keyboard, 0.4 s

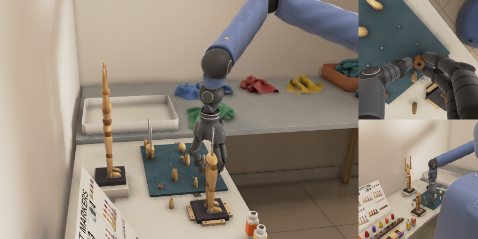R 102 660 1152, -1 100 0, 78 0 -63, 17, tips 0 -21 176, 15 18 178, -15 17 177. Camera 709, 1 39 92, 100 -2 0

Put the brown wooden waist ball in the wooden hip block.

> r87 s19 q1 x14
